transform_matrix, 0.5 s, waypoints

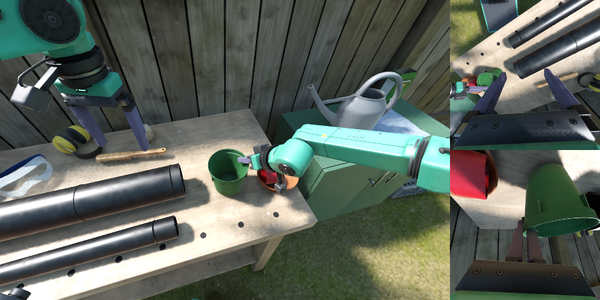R 546 8 992, 52 48 -71, -56 81 14, 6. L 375 251 1211, 0 0 -100, 0 100 0, 80. Camera 133 12 1490, 66 9 -74, 14 -99 0
right matrix: -0.644 -0.564 0.517 0.546 -0.326 0.813 0.482 0.008 -0.692 0.142 -0.708 0.992; gripper: 0.006
left matrix: -1.000 -0.001 -0.002 0.375 -0.001 1.000 -0.001 0.251 0.002 -0.001 -1.000 1.211; gripper: 0.080

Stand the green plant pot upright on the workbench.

right matrix: -0.645 -0.565 0.515 0.545 -0.328 0.813 0.481 0.008 -0.690 0.141 -0.710 0.984; gripper: 0.037
left matrix: -1.000 -0.001 -0.001 0.375 -0.001 1.000 0.000 0.251 0.001 0.000 -1.000 1.212
